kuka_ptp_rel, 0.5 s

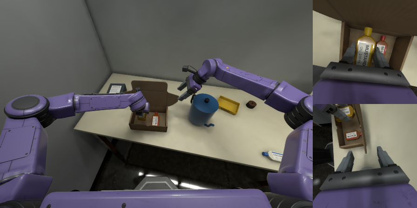R joints 98 47 76 86 101 73 -75, 579 -146 217, 6 53 -85, 100 -9 1, 70. L joints 91 33 72 104 43 78 52, 530 78 110, 35 -4 -93, -10 -100 0, 53. Torso joints 744. Base. Camera 125 -1 702, 61 -1 -79, -1 -100 0

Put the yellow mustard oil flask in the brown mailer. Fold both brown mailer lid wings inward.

R: PTP_REL {A1 0.02, A2 0.07, A3 0.00, A4 0.11, A5 -0.02, A6 -0.03, A7 0.05}
L: PTP_REL {A1 -6.98, A2 -2.80, A3 -2.53, A4 -5.69, A5 -4.52, A6 -6.18, A7 3.91}
L: GRIP(50.0)
